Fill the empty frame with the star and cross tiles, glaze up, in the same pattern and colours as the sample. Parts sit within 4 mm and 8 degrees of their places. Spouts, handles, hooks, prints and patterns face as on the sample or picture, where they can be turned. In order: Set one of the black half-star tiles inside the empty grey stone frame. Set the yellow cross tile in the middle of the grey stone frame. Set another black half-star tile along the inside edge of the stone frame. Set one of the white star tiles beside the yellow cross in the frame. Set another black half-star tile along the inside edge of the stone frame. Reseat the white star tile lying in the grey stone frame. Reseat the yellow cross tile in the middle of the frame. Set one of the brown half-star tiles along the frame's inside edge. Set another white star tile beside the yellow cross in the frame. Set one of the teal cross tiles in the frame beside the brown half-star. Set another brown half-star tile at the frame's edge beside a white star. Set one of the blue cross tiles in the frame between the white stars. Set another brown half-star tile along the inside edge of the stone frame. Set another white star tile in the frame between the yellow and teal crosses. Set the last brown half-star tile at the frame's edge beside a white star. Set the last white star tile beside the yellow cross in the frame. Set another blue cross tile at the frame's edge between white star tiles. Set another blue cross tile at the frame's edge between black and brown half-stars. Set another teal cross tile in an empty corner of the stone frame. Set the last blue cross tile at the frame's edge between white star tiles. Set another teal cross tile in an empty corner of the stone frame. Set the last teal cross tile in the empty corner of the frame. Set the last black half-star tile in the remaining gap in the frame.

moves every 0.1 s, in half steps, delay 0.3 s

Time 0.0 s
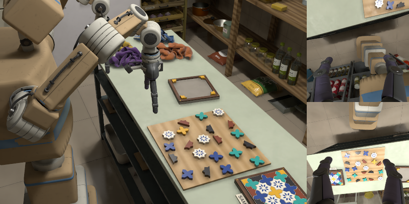C535 R498679508500600500479500598126t500426646i500574647e466604461 L452680574500600500521500402126t500575646i500426647e418600617

R497498497 L497498497
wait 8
Lt500499500i500501500
L499498498t500488500i500512500
L499500498
Lt500489500i500511500
Lt500493499i500510499
L497498497t500494500i500511500
Lt500495500i500511500
Lt500494500i500512500
Lt500493500i500512496
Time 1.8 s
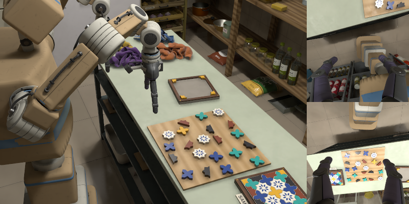C535 R498679508500600500479500598126t500426646i500574647e466604461 L452680574500600500521500402104t500560646i500440647e418600617

L497496497t500492500i500512492
L495494495t500492500i500514485
Lt500492497i500510487
Lt500492494i500503493
Lt500492491i500501497
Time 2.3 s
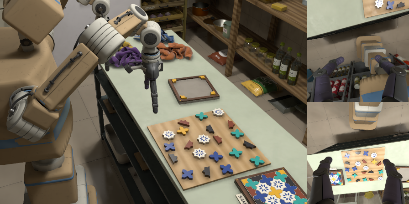C535 R498679508500600500479500598126t500426646i500574647e466604461 L452680574500600500521500402075t500551646i500459643e418600617

Lt500490488
Lt500490493i500503499
Lt500491500i500511496
Lt500502502i500501500
Lt500501496
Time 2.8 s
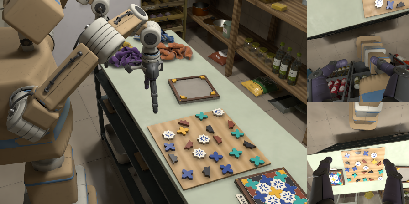C535 R498679508500600500479500598126t500426646i500574647e466604461 L452680574500600500521500402052t500537637i500469631e418600617

R498490499e507502502 L499490496t500501494i500495502e514504505
R498476499e512494505 L499476496e525502510
R499462496e514482505 L497462497e528492511
R499450496e512474505 L497452497i500499500e527484507
R497442497e507468510 L497442497e524478504
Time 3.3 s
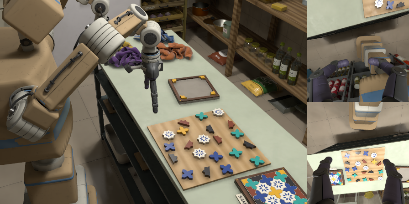C535 R498679508500600500479500598126t500426646i500574647e466604461 L452679574500600500521500402044t500532632i500471631e419600618

R495448497e503466510 L497446497e519476503
R497456497e500464506 L498454499e513470501
R497458497e500462506 L498456499e508464498
R497458497e499462504 L497458497e506462498
R497458497e501462504 L497458497e503460497
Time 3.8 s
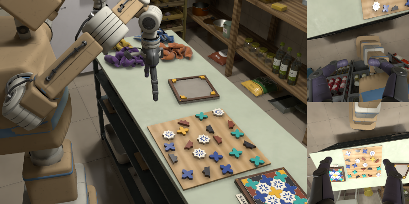C535 R498666508500600500479500598126t500426646i500574647e469596462 L452667573500600499521499402045t500531630i500470631e424595620

R497464497e504466501 L497464497e504464499
R497476497e508474500 L499474496e508472500
Re504488501
hold
hold
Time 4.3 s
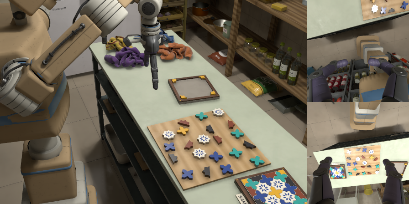C535 R498655508500600500479500598126t500426646i500574647e469585462 L451656574500600500521500402045t500531630i500470631e425584620

hold
R497496497
hold
L499500496
L502504491496498499500
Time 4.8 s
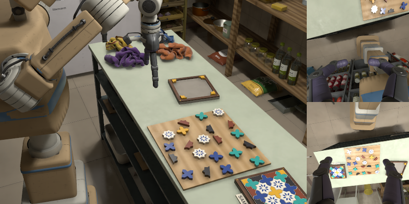C535 R498654508500600500479500598126t500426646i500574647e469583462 L452655574500600500521500402045t500531630i500470631e426583620

L505508486492498500500
L508514483490496501500
L513520478485494500500
L515524473482492501500
L519528470478490502500
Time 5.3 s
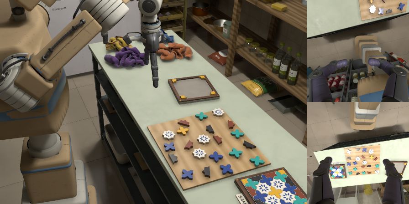C535 R498654508500600500479500598126t500426646i500574647e469583462 L453657572499600496522496403045t500531630i500470631e426584621

L522532467473486501500
L523536463471482500500
L527536461469478502500
L531538462468474503500
L535544463464466504500
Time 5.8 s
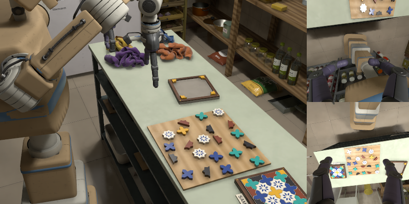C535 R498654508500600500479500598126t500426646i500574647e469583462 L459665564499597475532477408045t500531630i500469631e430594626

L539548468462460506500
L541550476462454506500
L544554486465448508500
L546562500466440512500e471592529
L544570517468434513500
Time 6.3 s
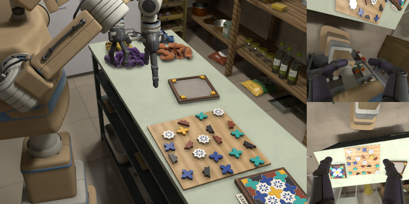C535 R498654508500600500479500598126t500426646i500574647e469583462 L469677554506585447558454433045t500531630i500469631e431612634

L541582534471426516500
L533592553474422520500
L522598564477418521500e436574518
L510596568478414525500e437570511
L498590561476412527500e445562503
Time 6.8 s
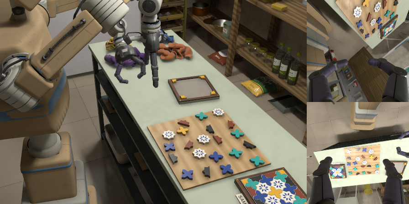C535 R498654508500600500479500598126t500426646i500574647e469583462 L482697559533570436588453493045t500531630i500469631e422634641

L489582549471408531500e449560497
L483570536463404531500e456560489
L476562527457398533500e456560485
L466558526453392532500e453562480
L453556532453392532500e448558477
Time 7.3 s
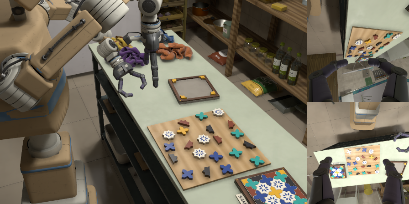C535 R498654508500600500479500598126t500426646i500574647e469583461 L483722576558569458570484570045t500531630i500469631e406652643

L440556539454388529500e444554476
L430554548457384526500e440550471
L436542561464382520500e438552463
L460520573477386513500e445558451
L501490579493408504500e467562443
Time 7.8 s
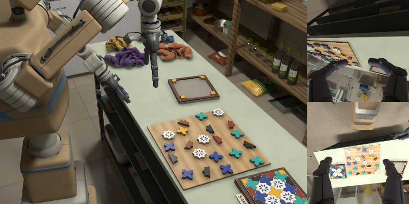C535 R498654508500600500479500598126t500426646i500574647e469583462 L471739587563577491474532591045t500531630i500469631e392667638

L534466578506438500500e491560438
L547452580511456501500e509558435
L541448580510466506500e522548438
L524454578507472510500e530540442
L503466572502476516500e528532444
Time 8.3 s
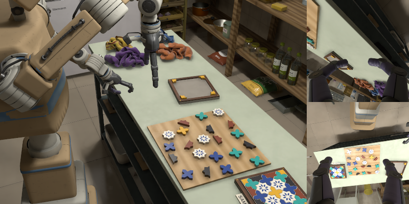C535 R498654508500600500479500598126t500426646i500574647e469583462 L468739608549582529415537537045t500531630i500469631e380682625

L484480563497478518500e527528449
L468492550491480519500
L455504539487482522500
L449512525483486521500
L446516513479488520500
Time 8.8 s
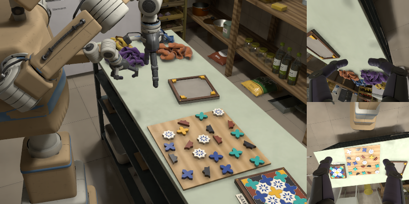C535 R498654508500600500479500598126t500426646i500574647e469583462 L468732628528588539404525514045t500531630i500469631e385694607

L447516502478488517500e521510455
L451516495478488512500e520508459
L458514489478488510500e520506466
L463512487479488508500e519504472
L467508486483488505500e514502475
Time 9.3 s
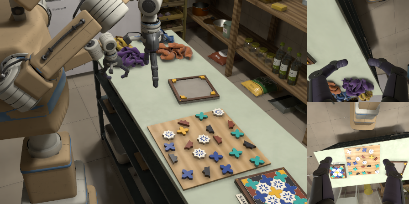C535 R498654508500600500479500598126t500426646i500574647e469583462 L453738633507597523400508497045t500531630i500469631e389699593

L471508485484490502500
L477506486486492502500
L484504486490494503500
L487502489494496502500
L492500492496498501500
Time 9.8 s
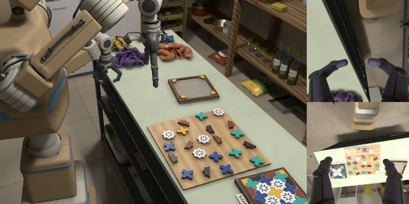C535 R498654508500600500479500598126t500426646i500574647e469583462 L444742629501600505401502486045t500531630i500469631e392700584

hold
hold
hold
hold
hold
hold
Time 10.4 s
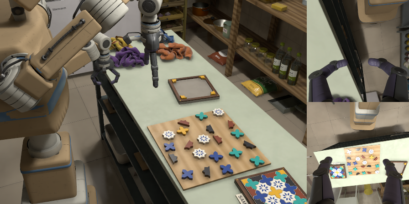C535 R498654508500600500479500598126t500426646i500574647e469583462 L442743627500600500401500484045t500531630i500469631e393700582

L498496501
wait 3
B500500499
B500502493
B500505484
B499508475
B499511466
B499514458
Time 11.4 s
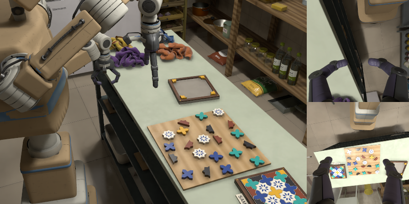C535 R498654507500600500480500598126t500426646i500574647e469583462 L443742627500600500401500484045t500531630i500469631e394700582

B499516450
B499519441
B499520436
B499522431
B499524426
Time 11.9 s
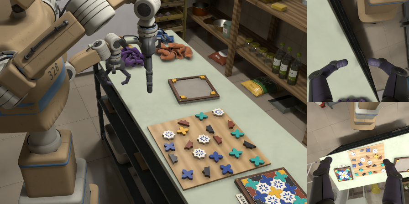C535 R495654499500600500494500600126t500426646i500574647e460583458 L457742626500600500400500498045t500531630i500469631e403700588

B499525421
L498498499 B499524422
B499525420
B499526418
B499526419
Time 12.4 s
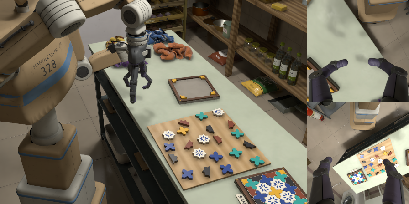C535 R487654485500600500521500598126t500426646i500574647e442583455 L484743617500600500403500525045t500531630i500469631e422700596

B499525422
B499523427
B499522431
B499521436
B499519442
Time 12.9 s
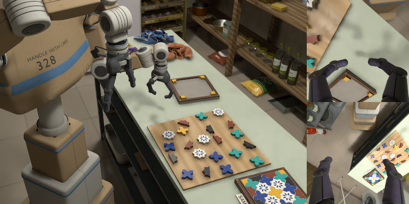C535 R474654473500600500550500587126t500426646i500574647e422583457 L511743599500600500415500553045t500531630i500469631e445700598

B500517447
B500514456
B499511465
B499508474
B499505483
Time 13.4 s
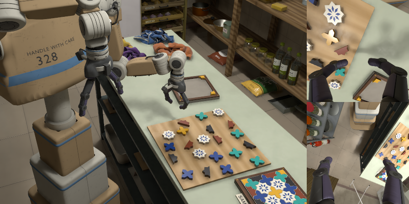C535 R462654466500600500568500573126t500426646i500574647e407583463 L527743580500600500430500572045t500531630i500469631e462700594

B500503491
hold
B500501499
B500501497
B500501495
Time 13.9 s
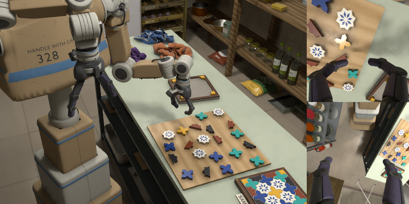C535 R456654464500600500575500566126t500426646i500574647e402583466 L532743572500600500437500577045t500531630i500469631e468700592

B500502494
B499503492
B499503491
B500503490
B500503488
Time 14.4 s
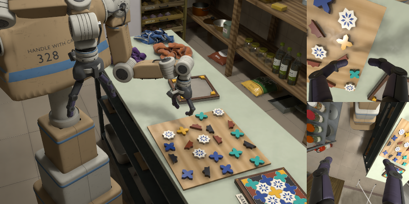C535 R456654464500600500576500565126t500426646i500574647e401583466 L533743571500600500438500578045t500531630i500469631e470700591

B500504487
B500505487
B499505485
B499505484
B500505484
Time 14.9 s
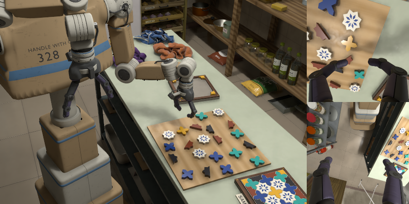C535 R453654463500600500578500562126t500426646i500574647e399583468 L535743567500600500441500581045t500531630i500469631e472700590

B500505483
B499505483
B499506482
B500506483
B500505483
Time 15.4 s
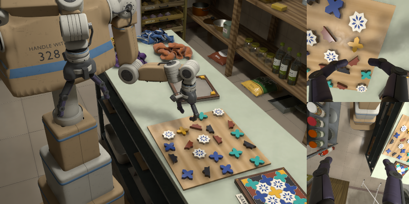C535 R450654462500600500582500557126t500426646i500574647e396583470 L537743561500600500446500584045t500531630i500469631e476700588

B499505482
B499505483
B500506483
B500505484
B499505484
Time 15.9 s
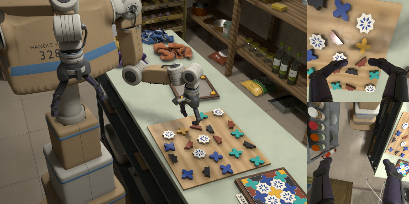C535 R446654462500600500586500552126t500426646i500574647e392583474 L539743554500600500452500588045t500531630i500469631e481700585

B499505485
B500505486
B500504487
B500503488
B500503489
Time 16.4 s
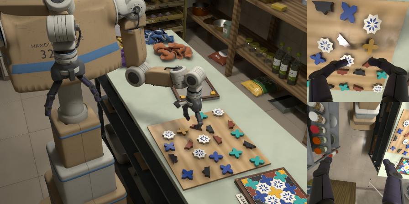C535 R442654461500600500589500546126t500426646i500574647e390583477 L541743548500600500457500590045t500531630i500469631e484700583

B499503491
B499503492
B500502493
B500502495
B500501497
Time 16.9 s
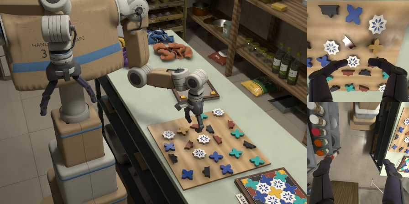C535 R439654461500600500590500543126t500426646i500574647e388583479 L542743544500600500461500592045t500531630i500469631e487700581

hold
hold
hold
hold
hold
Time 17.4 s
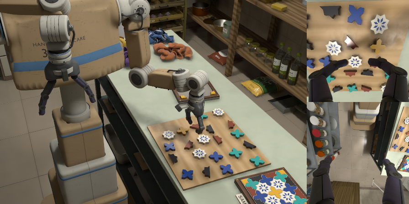C535 R438654461500600500591500541126t500426646i500574647e387583480 L543743542500600500463500593045t500531630i500469631e488700580

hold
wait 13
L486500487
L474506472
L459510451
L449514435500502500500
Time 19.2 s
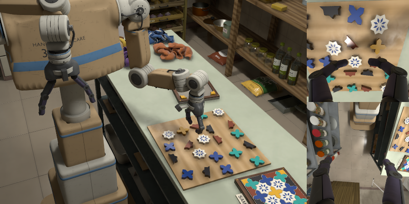C535 R438654461500600500591500541126t500426646i500574647e387583480 L542743542500600500463500593045t500531630i500469631e488700580

L440518425
L438520426498502501500
L444524434
L457528450
L471526464
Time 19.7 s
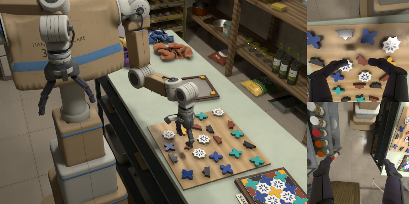C535 R438654461500600500591500541126t500426646i500574647e387583480 L530747525501600501464499593045t500531630i500469631e488700578

L482522480
L492516492
L495510497
L498504501
L498502501
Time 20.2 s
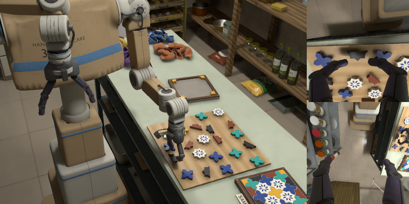C535 R438654461500600500591500541126t500426646i500574647e387583480 L522755515500600500464500593045t500531630i500469631e488699574

hold
hold
hold
L497502503500502500500
L497508503
L498508501500502500500
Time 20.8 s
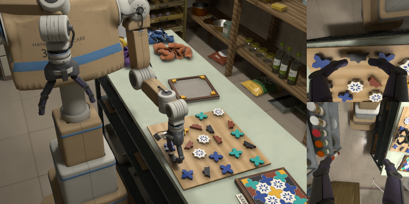C535 R438654461500600500591500541126t500426646i500574647e387583480 L522757514500600500464500593045t500531630i500469631e488699574

L498506501t500493500i500505500
L498504501
L499502502t500494500i500505500
Lt500501500i500505500
Lt500500499i500504498
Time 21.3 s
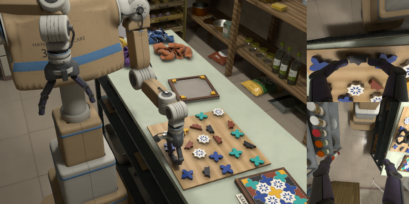C535 R438654461500600500591500541126t500426646i500574647e387583480 L521759514500600500466500594040t500528630i500471631e488699574

L498498501t500499499i500506498
L498496501t500497499i500504498
L498490501t500496499i500505498
L499484502
L499476504t500496499
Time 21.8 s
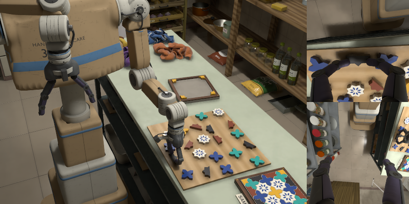C535 R438654461500600500591500541126t500426646i500574647e387583480 L521759514500600500465500594036t500527630i500474630e488699574

L505468509t500495498i500506498
L517466522i500507498
L532466539500502500500t500494498i500508497
L550470559i500510497
L563474576
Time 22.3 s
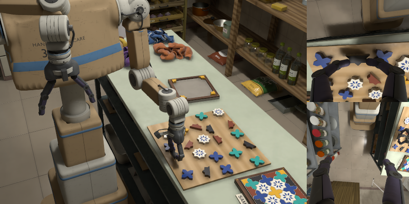C535 R438654461500600500591500541126t500426646i500574647e387583480 L523754516500600500466500594035t500526630i500475630e488699574

L564482582502502499500
L562488582501504498500
L560492583
L555496584502502499500
L549496586502502499500
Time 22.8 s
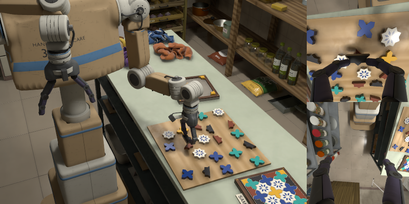C535 R438654461500600500591500541126t500426646i500574647e387583480 L538748534500600499467500595035t500526630i500475631e487700578

L542496584502504499500
L537498587t500493497i500510496
L529498590501502498500
L520496588501502498500
L512496588
